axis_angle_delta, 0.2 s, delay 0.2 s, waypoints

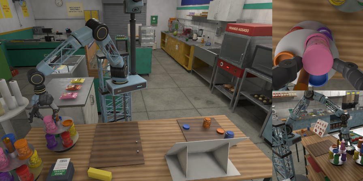R 357 -628 285, 0 0 -100, -41 -91 0, 47, tips 0 -36 175, 30 94 177, 0 34 178, -30 94 176. Base. Camera 1375 -521 899, -79 42 -45, 47 88 0

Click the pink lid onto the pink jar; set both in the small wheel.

position: 0.0 0.0 -0.6; rotation: -0.47 -0.32 -0.82 0.5; gripper: 3.2; thumb: 0.0 0.4 -0.1; index: 0.0 0.0 0.0; middle: 0.0 -0.6 -0.1; ring: 0.0 0.0 0.0
base: 0.0 0.0 0.0
